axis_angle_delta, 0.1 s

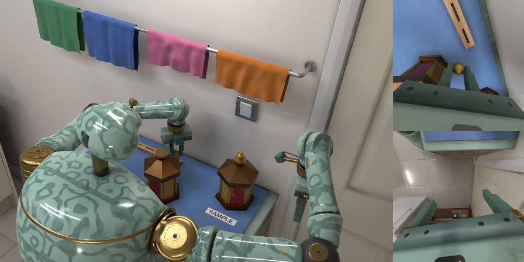R 410 -434 273, 0 -1 -100, 98 20 0, 110. L 559 93 114, 1 0 -100, 75 -66 0, 26. Base. Camera -446 -561 1119, 70 39 -60, 52 -86 4

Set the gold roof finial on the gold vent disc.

right position: 0.0 0.0 0.0
left position: -1.6 -0.2 4.8; rotation: 0.03 0.06 1.00 8.0; gripper: 2.0
base: 0.0 0.0 0.0
